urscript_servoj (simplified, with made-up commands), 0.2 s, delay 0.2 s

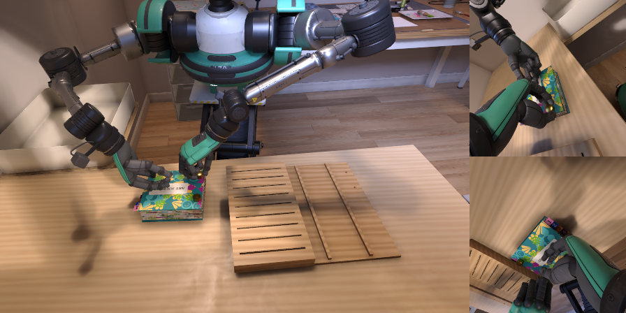R joints 87 55 -79 99 -72 72 -60, 506 -93 83, -15 92 -35, 6 -35 -93, 11, tips 15 34 125, 23 60 125, 6 59 124, -10 40 66, -21 39 60. L joints 124 33 -121 112 101 -30 -1, 455 -21 60, -1 1 -100, -31 95 1, 11, tips 16 -32 125, 23 -58 125, 6 -60 125, -10 -43 56, -22 -42 51. Torso joints 173. Base. Camera 990 154 570, -76 -11 -64, -12 99 -3
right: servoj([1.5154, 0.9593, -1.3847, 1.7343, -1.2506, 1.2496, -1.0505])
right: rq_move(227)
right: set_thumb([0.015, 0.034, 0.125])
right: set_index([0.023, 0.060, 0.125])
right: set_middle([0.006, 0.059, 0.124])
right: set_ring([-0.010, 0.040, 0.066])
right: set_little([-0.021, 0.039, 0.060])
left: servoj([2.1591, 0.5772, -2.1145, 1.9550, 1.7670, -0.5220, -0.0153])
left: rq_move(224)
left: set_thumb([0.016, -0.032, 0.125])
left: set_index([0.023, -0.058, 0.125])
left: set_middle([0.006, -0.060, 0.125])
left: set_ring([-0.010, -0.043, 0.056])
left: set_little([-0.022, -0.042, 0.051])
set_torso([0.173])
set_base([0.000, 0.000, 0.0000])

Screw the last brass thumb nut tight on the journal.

right: servoj([1.5037, 0.9618, -1.3846, 1.7280, -1.2400, 1.2422, -1.0654])
right: rq_move(217)
right: set_thumb([0.015, 0.034, 0.124])
right: set_middle([0.006, 0.066, 0.126])
left: servoj([1.8686, 0.5203, -1.8014, 1.6351, 2.1894, -1.0080, -1.0516])
left: rq_move(255)
left: set_thumb([0.013, -0.044, 0.121])
left: set_index([0.023, -0.055, 0.124])
left: set_middle([0.006, -0.055, 0.123])
left: set_ring([-0.010, -0.044, 0.055])
set_torso([0.172])
set_base([0.000, 0.000, 0.0003])
